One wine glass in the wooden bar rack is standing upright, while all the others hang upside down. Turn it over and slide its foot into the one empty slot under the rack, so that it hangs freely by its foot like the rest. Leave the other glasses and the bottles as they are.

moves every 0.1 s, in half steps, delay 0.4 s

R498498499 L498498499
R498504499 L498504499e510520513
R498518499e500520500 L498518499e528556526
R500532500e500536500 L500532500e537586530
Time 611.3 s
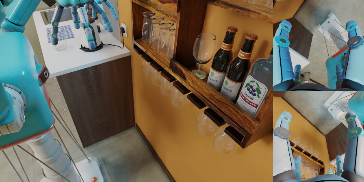C540 R461550364499600500454500589126t500427623i572500623m500572623r428500623e428529308 L456568443500600500547500412126t500573623i573500623m500427623r427500623e393533473

R502540501e500542500 L500540500e538596523
R500536500e499540502 L498536499e533590512
R496524499e499528502 L497522498e524564505
Le512530501
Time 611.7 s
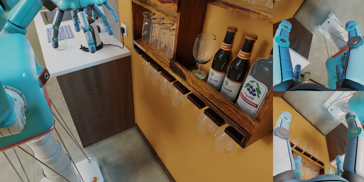C540 R461553364499600500454500589126t500427623i572500623m500572623r428500623e428531308 L456571443500600500547500412126t500573623i573500623m500427623r427500623e396538476

hold
hold
R498498499
hold
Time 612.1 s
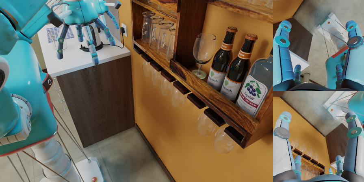C540 R461560364499600500454500589126t500427623i572500623m500572623r428500623e428539308 L456578443500600500547500412126t500573623i573500623m500427623r427500623e402556479

R500498497503500500500
R504502495511502498500
R508506489522506494500
R516510482534514485500
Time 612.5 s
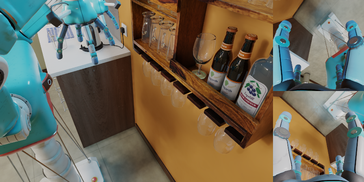C540 R461560364499600500454500589126t500427623i572500623m500572623r428500623e428539308 L456578443499600500547500412126t500573623i573500623m500427623r427500623e403557479

R520514480538522479500
R519516477533528472500
R520516480527530467500
R519514482522528467500
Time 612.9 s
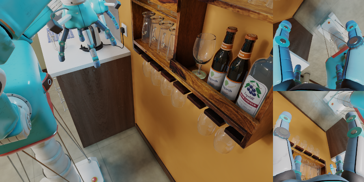C540 R463561363503599511457491590126t500427623i572500623m500572623r428500623e428541304 L456578443499600500547500412126t500573623i573500623m500427623r427500623e403557479

R518512483519522464500
R519510484517514463500
R518510486515504464500
R520510487512494464500
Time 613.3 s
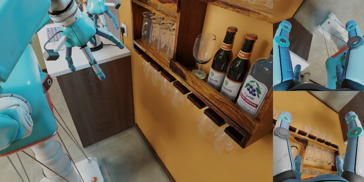C540 R468565359528591531472477593126t500427623i572500623m500572623r428500623e429552287 L456578443499600500547500412126t500573623i573500623m500427623r427500623e403557479

R520512490507482463500
R520514493503468462500
R524514495501460461500e536600485
R527514497499454457500
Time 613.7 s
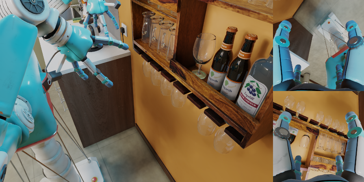C540 R473567356553575539472473592126t500427623i572500623m500572623r428500623e433566278 L456578443500600500547500412126t500573623i573500623m500427623r427500623e403557479

R527512500496452452500
R531510505491450446500
R538508509484452441500
R542506514478456439500
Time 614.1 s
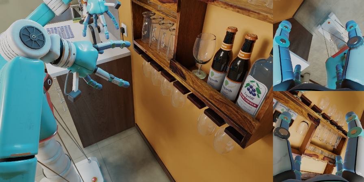C540 R478570355561557556444482580126t500427623i572500623m500572623r428500623e441586273 L456578443500600500547500412126t500573623i573500623m500427623r427500623e403557479

R545506521471460439500
R546502529465466439500
R548500536459468442500
R549500541449472445500
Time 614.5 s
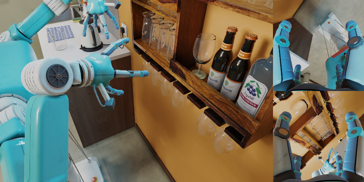C540 R486572357556538573418516554126t500427623i572500623m500572623r428500623e447607275 L456578443500600500547500412126t500573623i573500623m500427623r427500623e403557479

R547500545447476448500
R542500544447482453500
R540500540449486457500e523436527
R543502539446488455500e547470547
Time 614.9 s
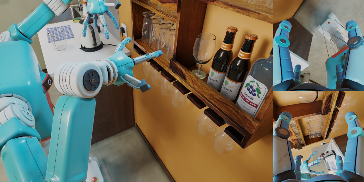C540 R496573364552536578424562522126t500427623i572500623m500572623r428500623e451609278 L456578443500600500547500412126t500573623i573500623m500427623r427500623e403557479

R548504543442488454500e561486562
R548504546439488452500e559486569
R545500543440490450500e550484567
R547496545440492450500e548490570
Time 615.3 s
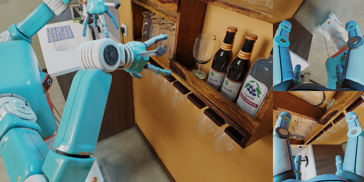C540 R506574373556546569450585484126t500427623i572500623m500572623r428500623e454593281 L455578443500600500547500412126t500573623i573500623m500427623r427500623e403557479

R554494548443492453500e542488571
R572496554456494465500
R585500556475498479500
R583506549490500490500
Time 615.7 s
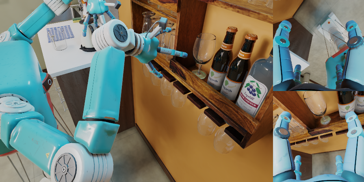C540 R517576383569551552484580442126t500427623i572500623m500572623r428500623e466590296 L456578443499600500547500412126t500573623i573500623m500427623r427500623e403557479

R569508538
R549506524
R529502514
R512500507
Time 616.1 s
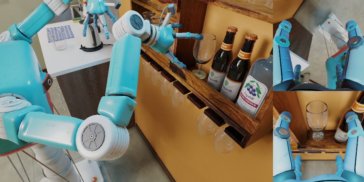C540 R533576394578548541503562422126t500427623i572500623m500572623r428500623e475589312 L456578443499600500547500412126t500573623i573500623m500427623r427500623e403557479

hold
hold
hold
hold
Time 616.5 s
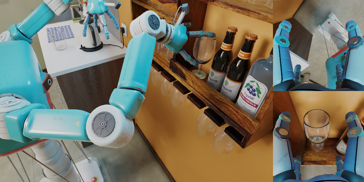C540 R543578400578547541503562422126t500427623i572500623m500572623r428500623e478590321 L456578443499600500547500412126t500573623i573500623m500427623r427500623e403557479

R497496498
R495492496
hold
hold
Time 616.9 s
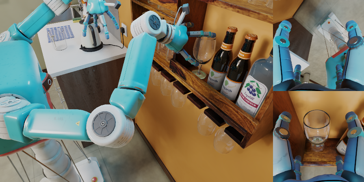C540 R543578400578547541503562422126t500427623i572500623m500572623r428500623e478590321 L456578443499600500547500412126t500573623i573500623m500427623r427500623e403557479

hold
R507504508499500502500t500505500i495500500m500495500r505500500
R515512516498500506500
R529520524497498508500
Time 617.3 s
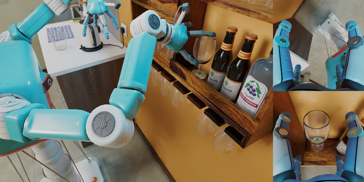C540 R543577399578547541503562422126t500427623i572500623m500572623r428500623e478590321 L456578443499600500547500412126t500573623i573500623m500427623r427500623e403557479

R540522527t500504500i496500500m500496500r504500500
R542522524499500502500i496500500m500496500r504500500
R537516520t500503500i496500500m500496500r504500500
R526510515t500503500i496500500m500496500r504500500
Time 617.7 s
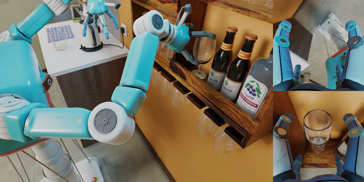C540 R546579402577550540502562421122t500432623i568500624m500568624r432500624e478590323 L456578443499600500547500412126t500573623i573500623m500427623r427500623e403557479

R517506508500500500500t500503500i496500500m500496500r504500500
R506500502t500503500i496500500m500496500r504500500
Rt500503500i496500500m500496500r504500500
Rt500503500i496500500m500496500r504500500
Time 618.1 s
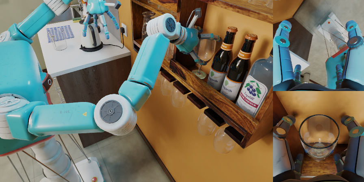C540 R554584407576551540501561421114t500436623i563500624m500563624r437500624e480591331 L456578443499600500547500412126t500573623i573500623m500427623r427500623e403557479

Rt500503500i496500500m500496500r504500500
Rt500503500i496500500m500496500r504500500
Rt500503500i496500500m500496500r504500500
Rt500503500i496500500m500496500r504500500
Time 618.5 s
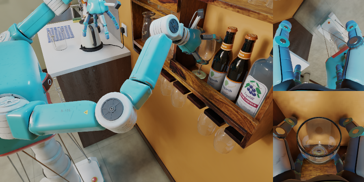C540 R556585408576551540501561421106t500440624i559500624m500559624r441500624e480591333 L456578443499600500547500412126t500573623i573500623m500427623r427500623e403557479

Rt500503500i496500500m500496500r504500500
Rt500504500i496500500m500501500r504500500
Ri496500500m500501500r499500500
Rt500504500i496500500
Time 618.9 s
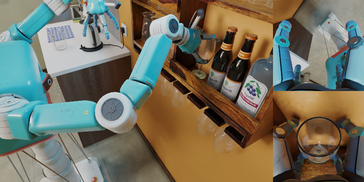C540 R556585408576551540501561421098t500443624i555500623m500555623r445500623e480591333 L456578443499600500547500412126t500573623i573500623m500427623r427500623e403557479

Ri496500500
Rt500503500i496500500
Rt500503500i496500500
Ri501500500
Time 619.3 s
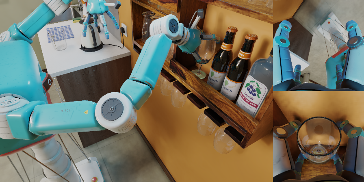C540 R556585408576551540501561421095t500447623i550500623m500555623r447500623e480591333 L456578443499600500547500412126t500573623i573500623m500427623r427500623e403557479

Rt500498500i500500499
R498498499t500504500i491500499m500491500r509500500
Rt500510499i481500497m500481499r519500499
Rt500516498i475500496m500475498r525500498
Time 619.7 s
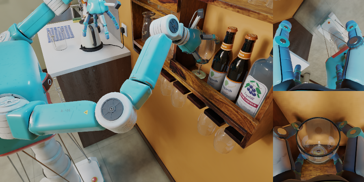C540 R556585408576551540501561421092t500450623i548500623m500555623r445500623e480591333 L456578443499600500547500412126t500573623i573500623m500427623r427500623e403557479

hold
Rr524500498
Rt500512499
R492494497501500498500
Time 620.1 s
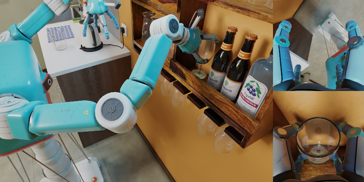C540 R556585408576551540501561421087t500452623i546500623m500552623r447500623e480591333 L456578443499600500547500412126t500573623i573500623m500427623r427500623e403557479

R485490494502500494500
R475478484506500489500
R463468475509500484500
R457458471510500480500
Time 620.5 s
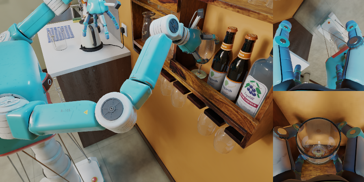C540 R556585408576551540501561421086t500453623i546500623m500552623r448500623e480591333 L456578443499600500547500412126t500573623i573500623m500427623r427500623e403557479

R458452469511500478500
R471440476510500483500
R484432485506500489500
R486426492
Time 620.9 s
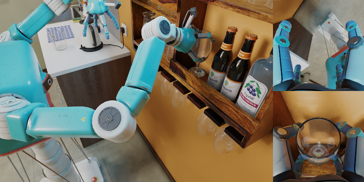C540 R550580404580542542507564424086t500453623i546500623m500552623r448500623e479592327 L456578443499600500547500412126t500573623i573500623m500427623r427500623e403557479

R482432491
R460452480503500502500
R439474468506500502500
R423492460509500504500 L497496498
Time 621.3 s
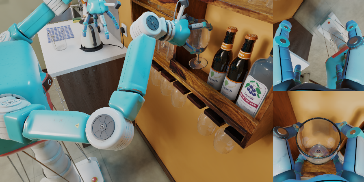C540 R545568400584531544514567427086t500453623i546500623m500552623r448500623e478591320 L456578443499600500547500412126t500573623i573500623m500427623r427500623e403557479

R418502456514500508500
R425520460528500519500
R439538465544498528500
R459550472553498532500
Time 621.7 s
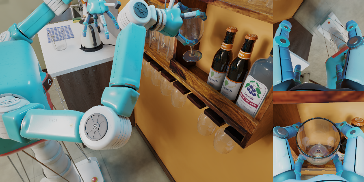C540 R536559395584531545513570429086t500453623i546500623m500552623r448500623e476586317 L456578443499600500547500412126t500573623i573500623m500427623r427500623e403557479

R473556480557498535500
R484560488557496535500
R492566491557496535500
R498572493557496535500
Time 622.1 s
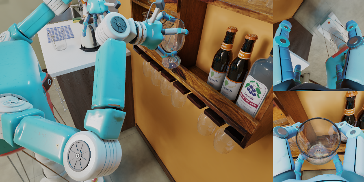C540 R521565387579531553501586449086t500453623i546500623m500552623r448500623e471590303 L456578443499600500547500412126t500573623i573500623m500427623r427500623e403557479

R500574493557496535500
R502576494558496533500
R501578496558496533500
R502578494557494530500
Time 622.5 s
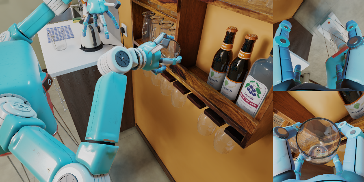C540 R518580385570525567477597488086t500453623i546500623m500552623r448500623e464602291 L456578443499600500547500412126t500573623i573500623m500427623r427500623e403557479

R502578494557494530500
R501578496557496530500i477501496r524501498
R500578497557496530500i477501496r524501498e440608530
R500576497559496529500i477501496r524501498e440588528
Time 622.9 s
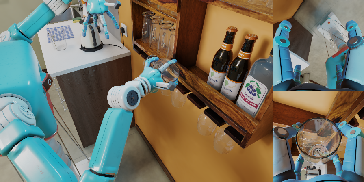C540 R519596384563510577453584527086t500453623i546500623m500552623r448500623e458624288 L456578443499600500547500412126t500573623i573500623m500427623r427500623e403557479

R500578497560494527500i477501496r523501498
R500576500560494527500i477501496r523502498
R501574498560496527500i477502496r523502498
R502576497560498527500i477502496r524502498e503474472
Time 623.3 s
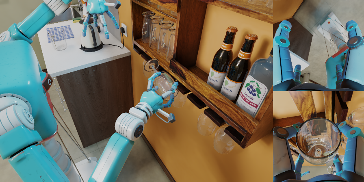C540 R519613383560490579436553555086t500453623i545500623m500552623r448500623e447650293 L456578443499600500547500412126t500573623i573500623m500427623r427500623e403557479

R503576492560498527500i477502496r523502498e505492496
R503570500561496525500i477502496m499477498r523502498
R505562504561498525500i477502496m499477498r523502498
R511556506560498527500i477502496m499477498r523502498
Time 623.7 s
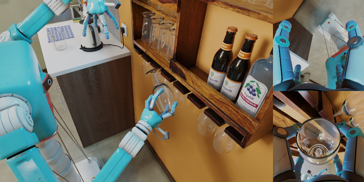C540 R519630383562469572427510567086t500453623i545500623m500552623r448500623e438657293 L456578443499600500547500412126t500573623i573500623m500427623r427500623e403557479

R515552506558498526500i477502496m499477498r523502498
R514538505545500521500i477502496m499477498r524502498
R508524503531500515500i477502496m499477498r524502498
R503508502517500508500i477502496m499477498r523502498
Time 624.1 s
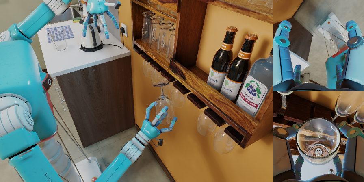C540 R521645382569453555428466561086t500453623i545500623m500552623r448500623e438660296 L456578443499600500547500412126t500573623i573500623m500427623r427500623e403557479

Ri477502496m499477498r523502498
Ri477502496m499477498r523502498
R498496499i477502496m499477498r523502498
Ri477502496m499477498r523502498
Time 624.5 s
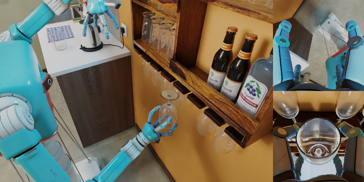C540 R524653383576449541435440546086t500453623i545500623m500552623r448500623e438667306 L456578443499600500547500412126t500573623i573500623m500427623r427500623e403557479

R504498501i477502496m499477498r523502498
R514498505i477502496m499477498r523502498
R524500511i477502496m499477498r523502498
R531500515i477502496m499477498r523502498
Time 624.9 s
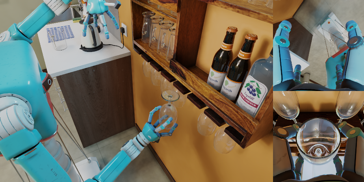C540 R524653383576449540435439545086t500453623i545500623m500552623r448500623e438667307 L456578443499600500547500412126t500573623i573500623m500427623r427500623e403557479

R535500516i477502496m499477498r523503498
R537500517500500497500i477502496m499477498r523503498
R538500519i477503496m499477498r523503498
R540498520500500500500i477503496m499477498r523503498
